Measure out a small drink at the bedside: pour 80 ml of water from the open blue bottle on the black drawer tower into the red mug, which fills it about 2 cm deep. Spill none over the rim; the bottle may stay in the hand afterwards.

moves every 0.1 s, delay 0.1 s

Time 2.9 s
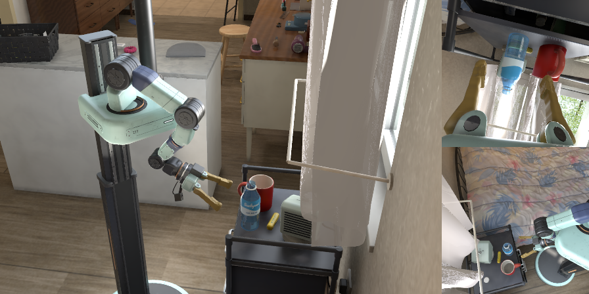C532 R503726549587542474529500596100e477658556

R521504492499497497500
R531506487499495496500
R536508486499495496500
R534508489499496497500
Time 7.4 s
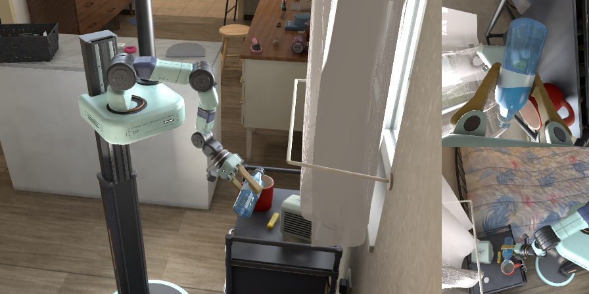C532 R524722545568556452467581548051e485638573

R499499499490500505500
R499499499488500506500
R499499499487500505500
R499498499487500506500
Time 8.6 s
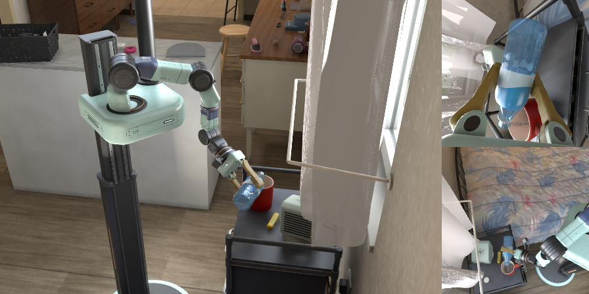C532 R524720545559545433452586516051e483642583

R500497500498500501500
R500498500498500500500
R500498500498500500500
R499498500498500501500
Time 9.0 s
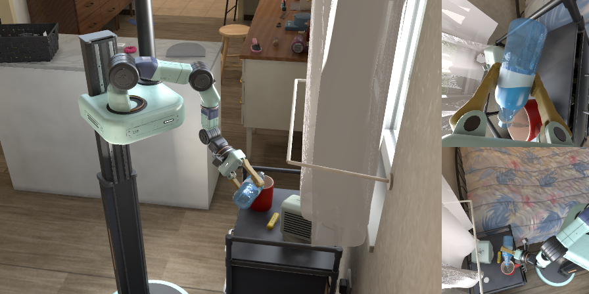C532 R524719545559544432452586514051e483642583

R499498500498500501500
R500498500498500501500
R500498501498500501500
R500498501498500501500
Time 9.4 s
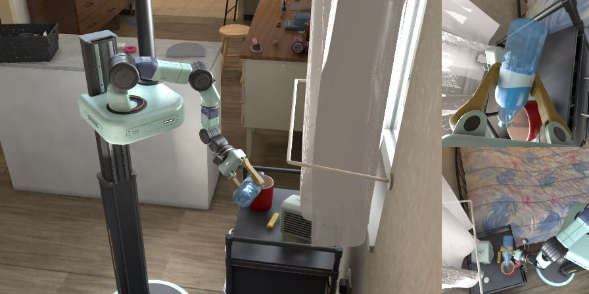C532 R524718545558543430450586511051e483642584

R500498500498500501500
R500498500498500501500
R500498500498500501500
hold
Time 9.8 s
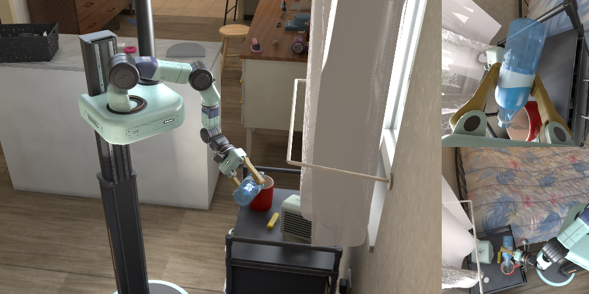C532 R524717545557541429449585508050e483642585

R499499500
hold
hold
hold
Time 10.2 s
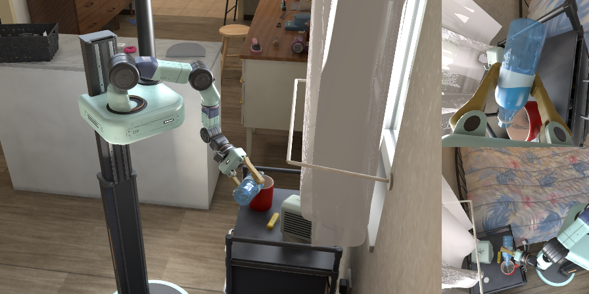C532 R524717545557541429449585508050e483642585

R500501500501500499500
R500506499507500496500
R499511498514500494500
R499511499517500493500
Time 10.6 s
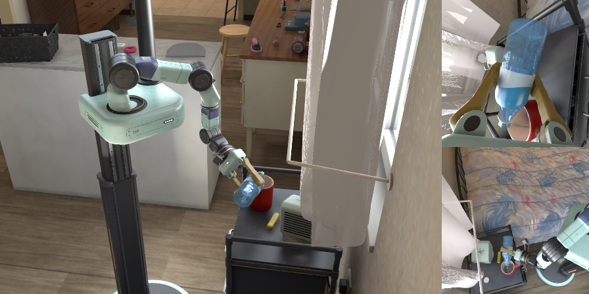C532 R524720545559545433453587517050e483642583

R499508500518500492500
R500504501518500492500
R500502501518500492500
R500500501518500492500
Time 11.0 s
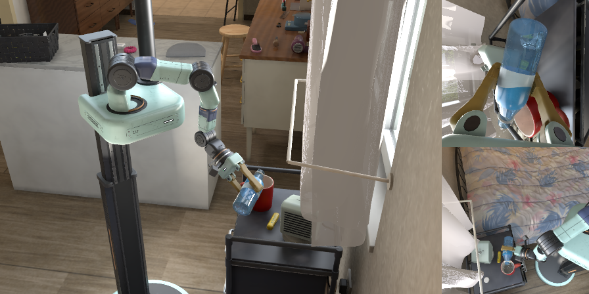C532 R524722545565554447463584540050e485639576

R500500500517500492500
R500500498517500492500
R499500497516500492500
R498500496516500493500
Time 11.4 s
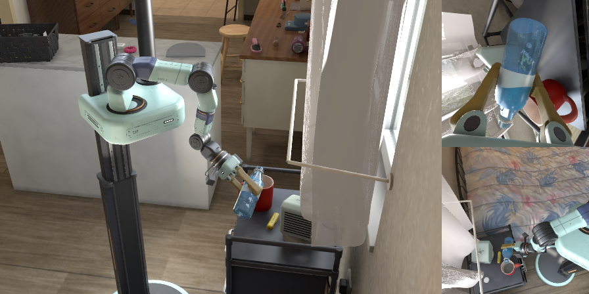C532 R524722545571558460472576559050e485637570

R498500496516500493500
R497500495516500492500
R497499494516500492500
R497499494516499493500
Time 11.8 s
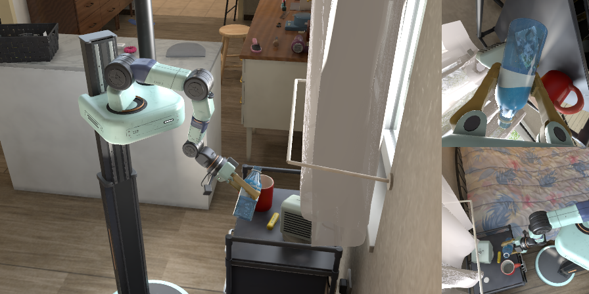C532 R523722542578557475480560577050e483638555

R497500494516499493500
R497499494516500492500
R497499495516500492500
R497499495516500493500
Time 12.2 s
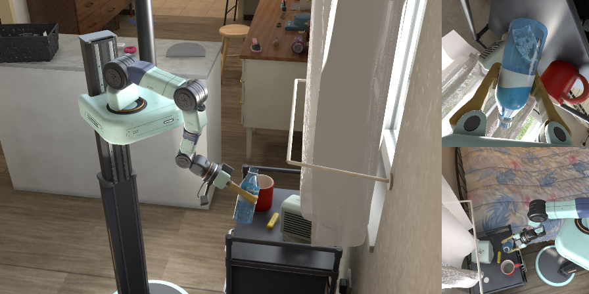C532 R522722540584553488485544589050e479640546

R498499495516500493500
R498499496516500493500
R498499496516500493500
R498499497516500493500
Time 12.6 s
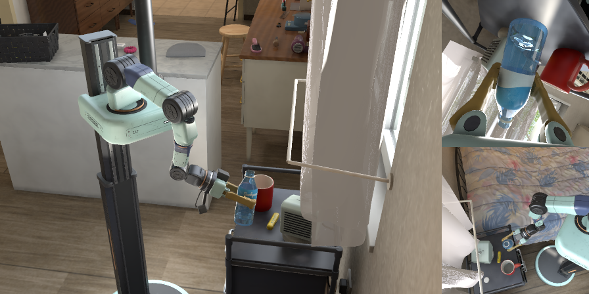C532 R521722538590544501489520597050e471645535

R498498498516500493500
R499498499513500494500
R500499500509500496500
R500500500504500498500
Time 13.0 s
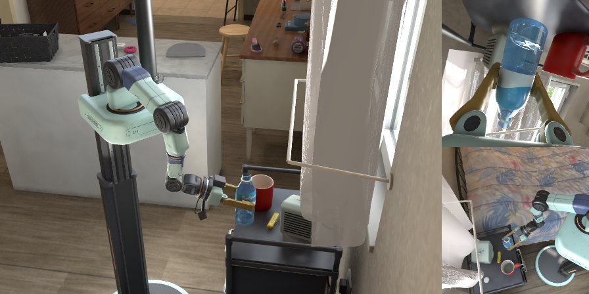C532 R521721537593536508490502599050e467648532

R500500500501500499500
hold
hold
hold
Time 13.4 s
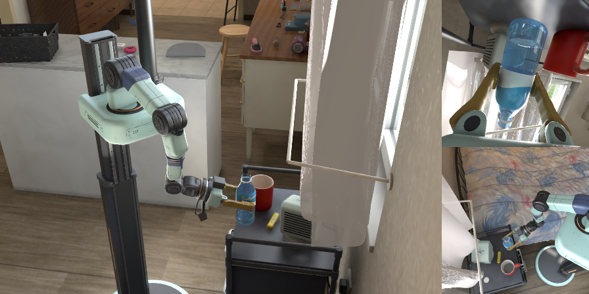C532 R521721537593534509490500600050e466650532

hold
hold
hold
hold
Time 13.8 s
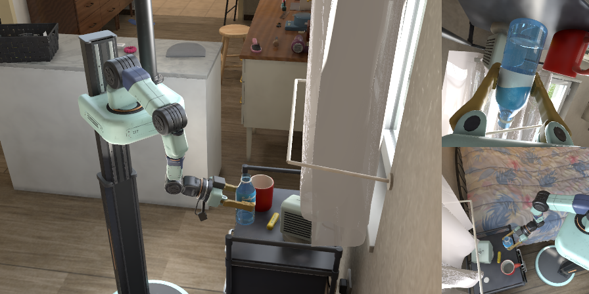C532 R521721537593534509490500599050e466650532

hold
hold
hold
hold
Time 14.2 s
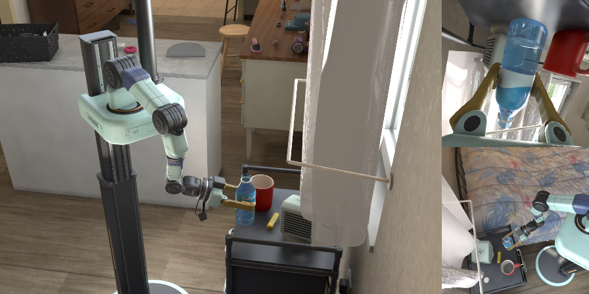C532 R521721537593534509490500599050e466650532

hold
hold
hold
hold
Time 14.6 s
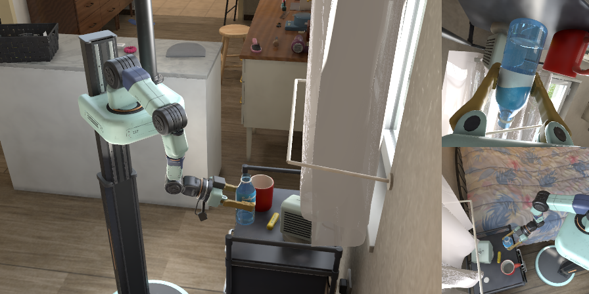C532 R521721537593534509490500599050e466650532

hold
hold
hold
hold
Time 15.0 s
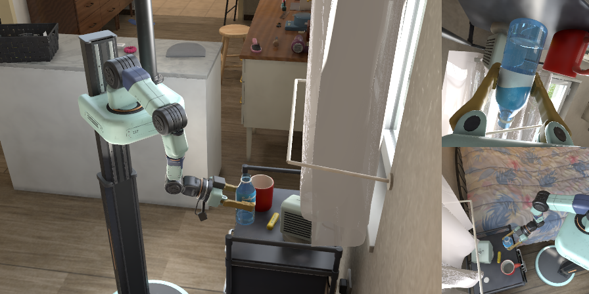C532 R521721537593534509490500599050e466650532

done
